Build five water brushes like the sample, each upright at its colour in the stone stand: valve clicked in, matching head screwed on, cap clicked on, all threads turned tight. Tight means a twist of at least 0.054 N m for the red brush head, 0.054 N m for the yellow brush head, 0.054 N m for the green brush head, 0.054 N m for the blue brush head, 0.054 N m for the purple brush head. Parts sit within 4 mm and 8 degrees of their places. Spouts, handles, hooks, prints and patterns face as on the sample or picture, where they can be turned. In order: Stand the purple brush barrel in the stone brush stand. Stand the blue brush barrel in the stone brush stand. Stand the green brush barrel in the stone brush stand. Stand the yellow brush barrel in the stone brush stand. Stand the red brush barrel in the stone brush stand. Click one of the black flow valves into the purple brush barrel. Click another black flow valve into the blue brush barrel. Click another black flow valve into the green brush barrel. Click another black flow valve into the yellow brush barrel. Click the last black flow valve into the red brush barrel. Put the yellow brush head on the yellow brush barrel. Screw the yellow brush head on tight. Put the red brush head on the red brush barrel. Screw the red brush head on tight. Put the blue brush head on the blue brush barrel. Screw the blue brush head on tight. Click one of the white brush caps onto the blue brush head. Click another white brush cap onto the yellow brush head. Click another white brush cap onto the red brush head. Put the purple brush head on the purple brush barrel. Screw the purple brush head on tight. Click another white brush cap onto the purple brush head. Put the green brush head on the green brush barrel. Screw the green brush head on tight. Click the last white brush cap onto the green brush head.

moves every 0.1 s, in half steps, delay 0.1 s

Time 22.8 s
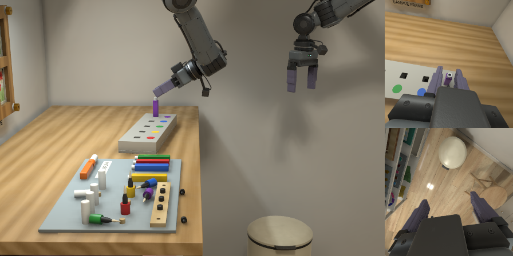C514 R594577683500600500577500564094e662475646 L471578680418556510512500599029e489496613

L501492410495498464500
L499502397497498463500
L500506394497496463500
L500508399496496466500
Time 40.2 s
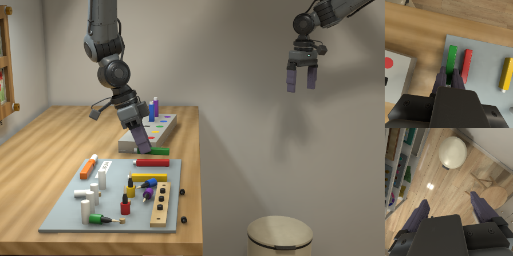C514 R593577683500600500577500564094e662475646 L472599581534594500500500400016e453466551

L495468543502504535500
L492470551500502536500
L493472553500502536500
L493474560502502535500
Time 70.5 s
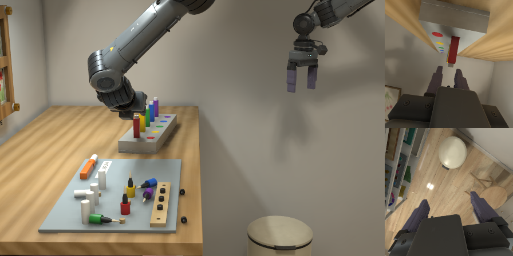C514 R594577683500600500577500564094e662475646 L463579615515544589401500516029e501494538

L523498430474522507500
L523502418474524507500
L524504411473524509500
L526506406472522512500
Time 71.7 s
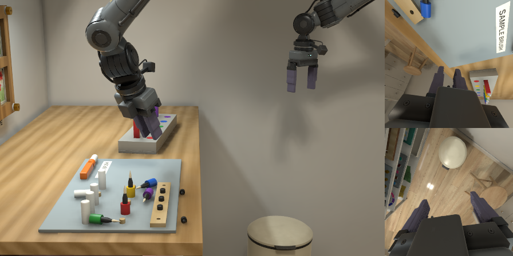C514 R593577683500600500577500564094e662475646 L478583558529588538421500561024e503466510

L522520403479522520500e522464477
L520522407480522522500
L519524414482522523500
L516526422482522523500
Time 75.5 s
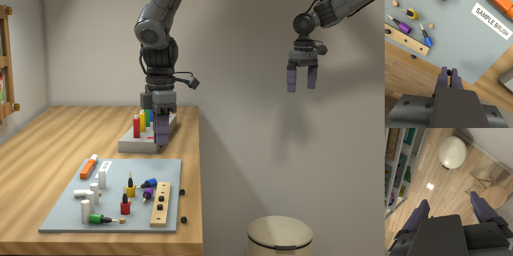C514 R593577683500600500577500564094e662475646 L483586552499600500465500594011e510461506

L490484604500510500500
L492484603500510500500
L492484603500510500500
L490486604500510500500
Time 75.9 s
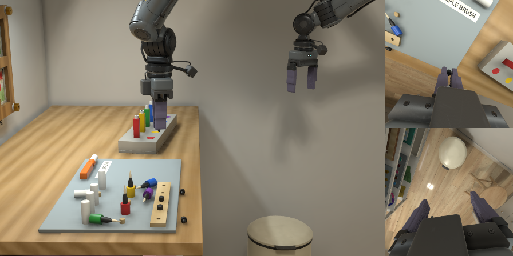C514 R593577683500600500577500564094e662475646 L481582578499600500474500597011e507473513

L490488604499510498500
L490488604499510498500e484570578
L490486604500510500500e482564583
L490488604500508500500
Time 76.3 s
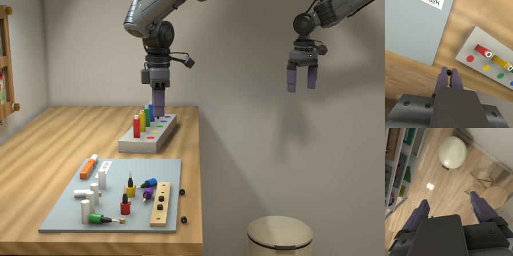C514 R593577683500600500577500564094e662475646 L479579601499600500481500598011e504488528

L490490604500508500500
L490490604500510500500
L490490604500510500500
L491490606500510500500e472526607
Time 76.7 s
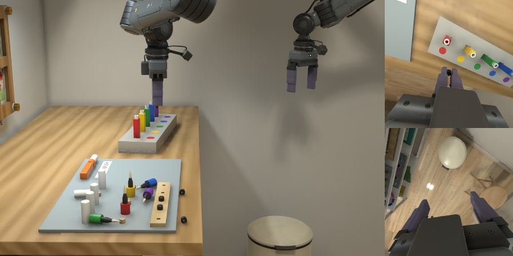C514 R593577683500600500577500564094e662475646 L476577624499600500488500599011e501501550

L492490607502510499500e425500595
L490492604500510500500e406482589
L488494599500510500500e431482594
L491494601499510498500e464488597
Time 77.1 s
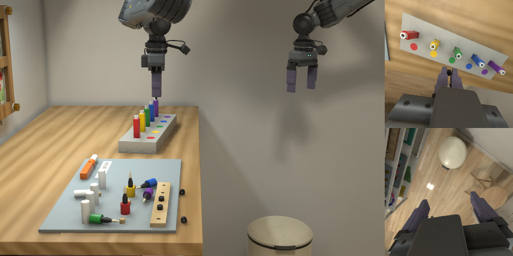C514 R593577683500600500577500564094e662475646 L474575647498600500496500600011e488502572

L493494605500510500500
L491496606500512500500
L491500601500514500500
L491506592502514499500
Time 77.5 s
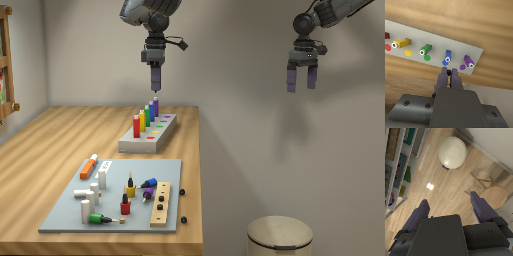C514 R593577683500600500577500564094e662475646 L472574670499600499505501600011e482499594

L493512573503514501500
L497520542503510501500
L499524512
L502516499
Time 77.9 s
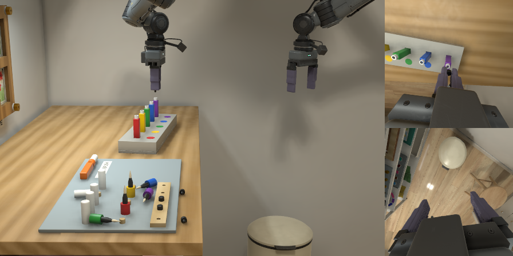C514 R593577683500600500577500564094e662475646 L471577683499600500514500599011e481494608

L501506497500500500500
hold
hold
L499506498
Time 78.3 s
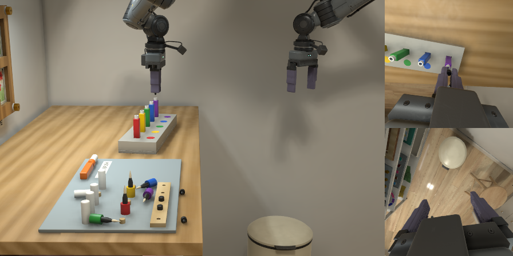C514 R593577683500600500577500564094e662475646 L471579683499600500514500599011e481494608

L498512496
L500516496499500498500
L501516497
L502518499
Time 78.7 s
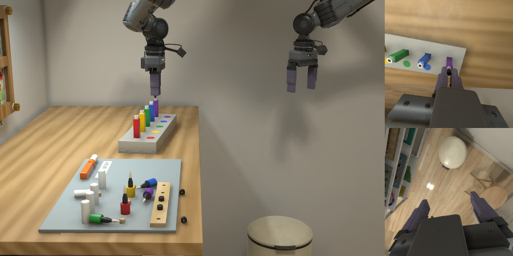C514 R593577683500600500577500564094e662475646 L471581682500600500514500599011e481494608

L503520496
L504524491
L506532486
L508534485
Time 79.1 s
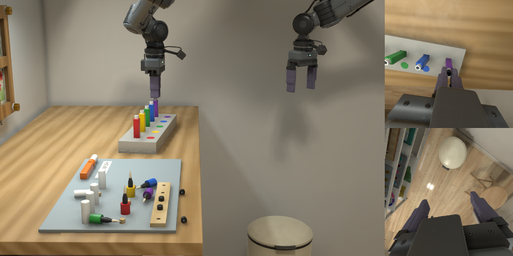C514 R593577683499600500577500564094e662475646 L471583683499600501514500599011e481494608

L508528485
L506516490
L502502495
L502492499
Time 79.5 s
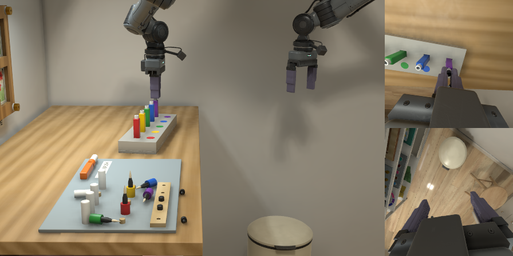C514 R593577683500600500577500564094e662475646 L471583682499600500514500599011e481494607

L500484500
L498486501
hold
L500498500
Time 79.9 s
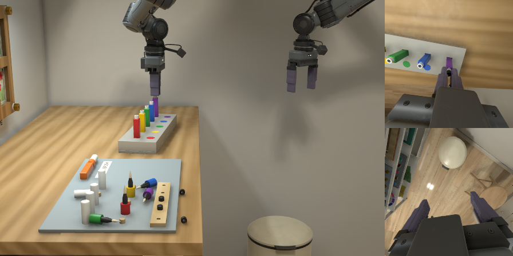C514 R593577683500600500577500564094e662475646 L471581682500600500514500599011e481494608

hold
hold
L500508500
L500514500500500500513
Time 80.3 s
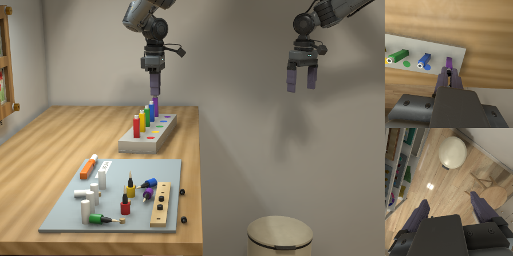C514 R593577683500600500577500564094e662475646 L471581682500600500514500599011e481494608

L500510500
hold
hold
hold
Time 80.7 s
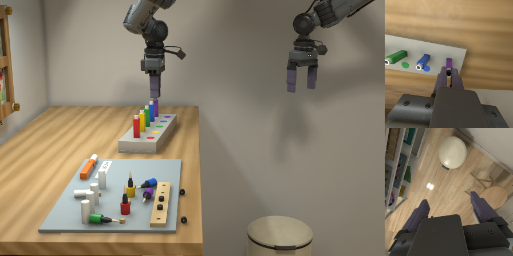C514 R593577683500600500577500564094e662475646 L471583682500600500514500599020e481494608

hold
L502498499
L500482500
L501466493500498500500e494500492
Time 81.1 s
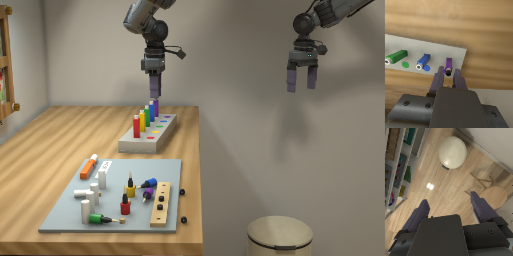C514 R593577683500600500577500564094e662475646 L471582682500600500514500599024e481494608

L503466462500492500500
L505478426500484500500
L508492402500484500500
L510498396500486500500
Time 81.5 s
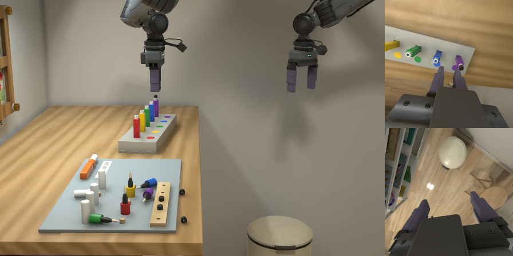C514 R593577683500600500577500564094e662475646 L472576672500600501506500600024e481497599

L509500394497488499500
L509502394497490499500
L509504394500490500500
L509506394500490500500
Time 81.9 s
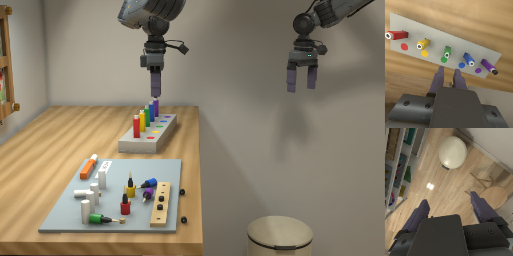C514 R593577683500600500577500564094e662475646 L474576649500600500497500600024e484501578

L509506394500490500500
L508506397500490500500
L509506394499492498500e505464396
L510506396499492498500e503454397
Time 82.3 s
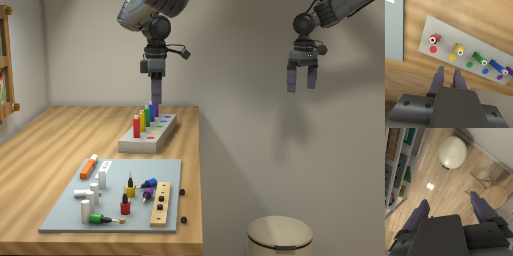C514 R593577683500600500577500564094e662475646 L475577628499600500490500600024e488498555

L508506397500490500500e505446401
L510508396500490500500
L509508394500492500500
L508508397500492500500
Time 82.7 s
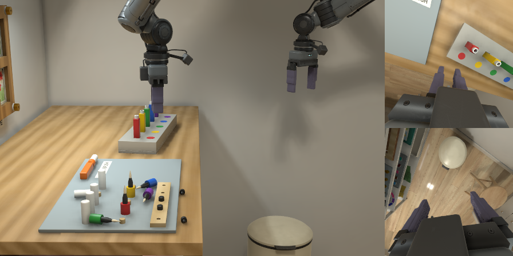C514 R593577683500600500577500564094e662475646 L478578605500600500483500599024e489486533

L508510397500492500500
L510510396500492500500
L507510395500490500500
L508512397500490500500
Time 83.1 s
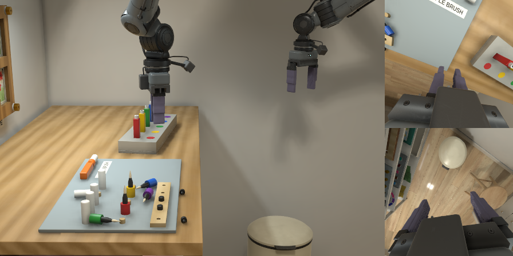C514 R593577683500600500577500564094e662475646 L480581579500600500476500597024e489469517

L508512397500490500500
L510512396500492500500e482434478
L508512397501492502500
L508514397501490502500
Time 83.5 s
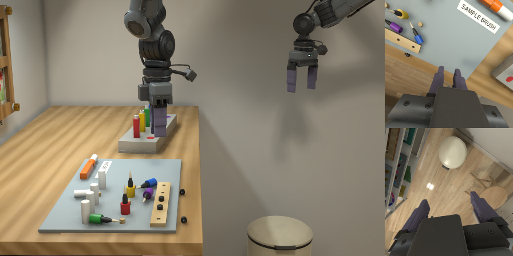C514 R593577683500600500577500564094e662475646 L481583559500600500470500595024e486454510

L510514396500490500500e484460495
L510516396500490500500e471470506
L508518397500490500500e473482509
L509520399500490500500e489496505
